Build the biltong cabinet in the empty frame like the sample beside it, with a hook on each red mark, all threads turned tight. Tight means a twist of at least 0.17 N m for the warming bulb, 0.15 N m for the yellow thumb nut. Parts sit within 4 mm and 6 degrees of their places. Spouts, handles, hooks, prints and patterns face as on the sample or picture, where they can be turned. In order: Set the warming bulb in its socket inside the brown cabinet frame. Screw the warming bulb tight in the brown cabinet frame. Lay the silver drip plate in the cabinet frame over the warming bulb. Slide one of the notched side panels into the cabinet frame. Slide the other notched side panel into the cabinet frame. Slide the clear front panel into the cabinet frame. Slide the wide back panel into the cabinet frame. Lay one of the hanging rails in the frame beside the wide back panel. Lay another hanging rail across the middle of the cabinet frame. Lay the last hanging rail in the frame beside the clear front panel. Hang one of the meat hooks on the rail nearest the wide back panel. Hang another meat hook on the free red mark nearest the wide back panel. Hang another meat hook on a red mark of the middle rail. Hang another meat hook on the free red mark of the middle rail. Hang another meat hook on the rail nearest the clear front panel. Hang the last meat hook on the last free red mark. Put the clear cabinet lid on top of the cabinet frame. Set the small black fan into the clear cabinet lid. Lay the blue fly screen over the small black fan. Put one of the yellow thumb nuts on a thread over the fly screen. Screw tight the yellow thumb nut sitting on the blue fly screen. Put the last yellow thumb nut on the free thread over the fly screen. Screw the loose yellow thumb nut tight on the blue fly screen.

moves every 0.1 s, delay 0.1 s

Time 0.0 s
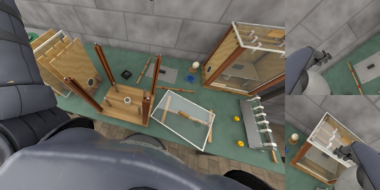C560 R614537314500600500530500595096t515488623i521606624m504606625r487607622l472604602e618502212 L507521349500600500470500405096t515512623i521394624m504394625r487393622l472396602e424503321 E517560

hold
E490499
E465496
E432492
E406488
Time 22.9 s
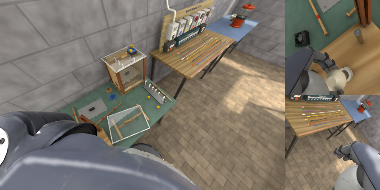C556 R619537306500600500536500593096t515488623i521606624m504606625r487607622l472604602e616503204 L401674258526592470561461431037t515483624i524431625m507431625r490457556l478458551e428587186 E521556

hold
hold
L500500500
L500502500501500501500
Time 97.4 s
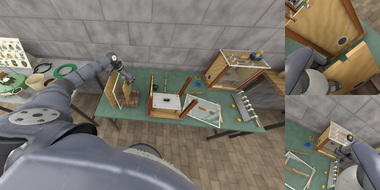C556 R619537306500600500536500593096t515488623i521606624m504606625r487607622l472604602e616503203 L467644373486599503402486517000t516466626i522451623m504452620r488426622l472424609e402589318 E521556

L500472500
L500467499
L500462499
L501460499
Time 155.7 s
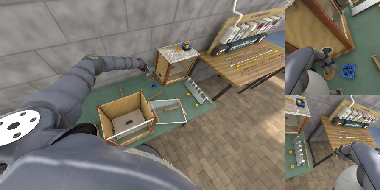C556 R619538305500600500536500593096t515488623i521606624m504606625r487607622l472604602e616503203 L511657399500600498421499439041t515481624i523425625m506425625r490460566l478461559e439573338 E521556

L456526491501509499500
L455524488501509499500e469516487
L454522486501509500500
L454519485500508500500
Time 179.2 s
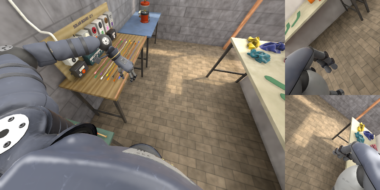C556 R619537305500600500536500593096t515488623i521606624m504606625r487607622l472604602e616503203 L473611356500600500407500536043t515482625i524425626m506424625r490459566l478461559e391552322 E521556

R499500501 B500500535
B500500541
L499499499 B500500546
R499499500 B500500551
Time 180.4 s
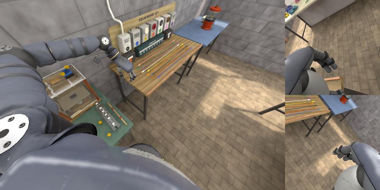C556 R619537306500600500536500593096t515488623i521606624m504606625r487607622l472604602e615502200 L473611356500600500407500536043t515482625i524425626m506424625r490459566l478461559e393552323 E521556

L499500499 B500501583
B500501585
B499501586
B499501586
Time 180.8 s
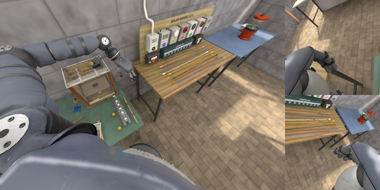C556 R619537306500600500536500593096t515488623i521606624m504606625r487607622l472604602e615502200 L472611355500600500407500536043t515482625i524425626m506424625r490459566l478461559e393552323 E521556

B499501586
B500501586
B500501584
B500501582
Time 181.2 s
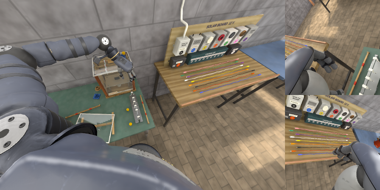C556 R619537306500600500536500593096t515488623i521606624m504606625r487607622l472604602e615502200 L472611356500600500407500536043t515482625i524425626m506424625r490459566l478461559e393552323 E521556

B499501580
B499501578
B499501576
B499501572
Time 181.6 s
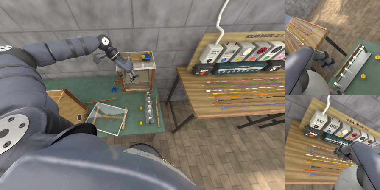C556 R619537306500600500536500593096t515488623i521606624m504606625r487607622l472604602e615502200 L472611355500600499407500536043t515482625i524425626m506424625r490459566l478461559e393552323 E521556

B499501568
L501500500 B499501564
B499501559
B499501554
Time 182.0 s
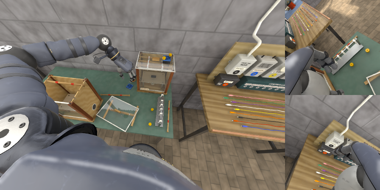C556 R619537306500600500536500593096t515488623i521606624m504606625r487607622l472604602e616502201 L473611355500600499407500536043t515482625i524425626m506424625r490459566l478461559e392552322 E521556

B500501549
B500501543
R501500499 L501500500 B499501537
B499501531
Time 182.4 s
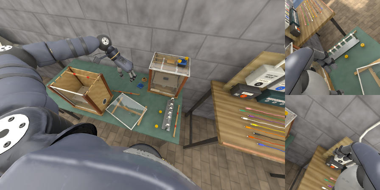C556 R619537306500600500536500593096t515488623i521606624m504606625r487607622l472604602e616502202 L473611356500600500407500536043t515482625i524425626m506424625r490459566l478461559e392552321 E521556

L501499499 B499501526
B499501520
B499501513
R501500499 L501500500 B500501507
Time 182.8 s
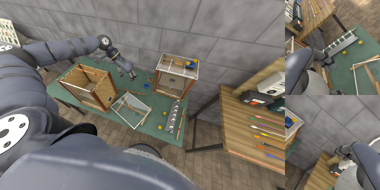C556 R619537306500600500536500593096t515488623i521606624m504606625r487607622l472604602e616503203 L473611356500600500407500536043t515482625i524425626m506424625r490459566l478461559e391552321 E521556

hold
hold
hold
hold
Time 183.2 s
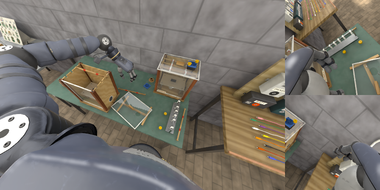C556 R619537305500600500536500593096t515488623i521606624m504606625r487607622l472604602e616503203 L473611356500600500407500536043t515482625i524425626m506424625r490459566l478461559e390552320 E521556

hold
hold
hold
hold
L502507503500497500500 B500500500
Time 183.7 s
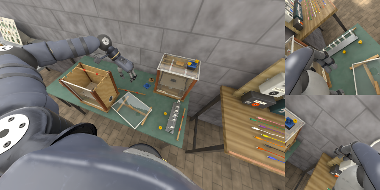C556 R619537305500600500536500593096t515488623i521606624m504606625r487607622l472604602e616503203 L473611356500600500407500536043t515482625i524425626m506424625r490459566l478461559e390552320 E521556

L503516506500494500500
L506524508500491500500
L510529510500488500500
L513531510500484500500
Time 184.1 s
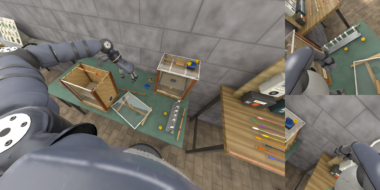C556 R619537305500600500536500593096t515488623i521606624m504606625r487607622l472604602e616503204 L475617358500600499404500528043t515482625i524425626m506424625r490459566l478461559e391554321 E521556

L514532509500482499500
L513530508501482499500e507506505
L511529509501482500500
L507527511501481500500
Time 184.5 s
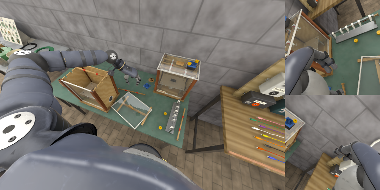C556 R619537305500600500536500593096t515488623i521606624m504606625r487607622l472604602e616503203 L480631362500600499400500504043t515482625i524425626m506424625r490459566l478461559e395558323 E521556

L504527512500481500500
L502525513501481500500
L499525513501481500500
L497523514501482499500
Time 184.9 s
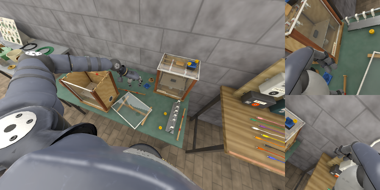C556 R619537305500600500536500593096t515488623i521606624m504606625r487607622l472604602e616503203 L482643367500600500403500475043t515482625i524425626m506424625r490459566l478461559e398561325 E521556

L496522515501482500500e508502505
L495522515500481500500e510504506
L494522515500481499500e507509503
L493523515501481499500
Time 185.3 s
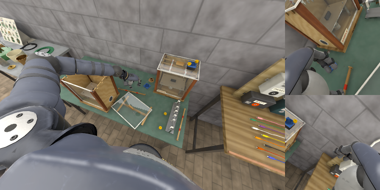C556 R619537305500600500536500593096t515488623i521606624m504606625r487607622l472604602e616503203 L481653373501600500413501450043t515482625i524425626m506424625r490459566l478461559e402563328 E521556

L494522516501481500500
L495523516500481500500
L495524517500481500500
L496526517501481500500
